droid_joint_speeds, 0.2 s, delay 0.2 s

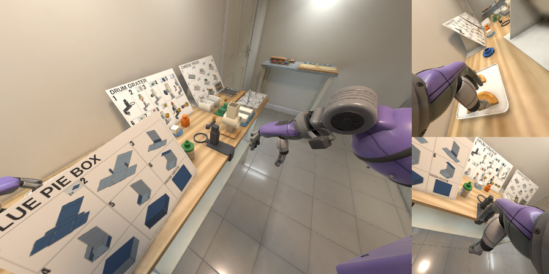R joints 23 70 9 135 73 -76 17, 389 -270 182, -1 0 -100, 91 42 -1, 72, tips 15 3 124, 20 90 126, 4 91 125, -13 92 122. L joints 23 57 15 88 83 -73 -44, 455 455 81, 7 -5 -100, -84 53 -9, 39, tips 15 -19 125, 21 -75 126, 4 -72 125, -13 -72 122. Torso joints 470. Base. Camera 149 -20 507, 73 -18 -66, -24 -97 0

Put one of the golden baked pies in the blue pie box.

[0.00, 0.00, 0.01, 0.00, 0.00, 0.00, 0.00, 0.25, 0.000, 0.000, 0.000, 0.000, 0.000, 0.000, 0.000, 0.000, 0.000, 0.000, 0.000, 0.000, 0.46, -0.05, -0.25, -0.49, 0.16, -0.18, -0.51, 0.43, 0.000, 0.000, 0.000, 0.000, 0.000, 0.000, 0.000, 0.000, 0.000, 0.000, 0.000, 0.000, 0.000, 0.000, 0.000, 0.00]
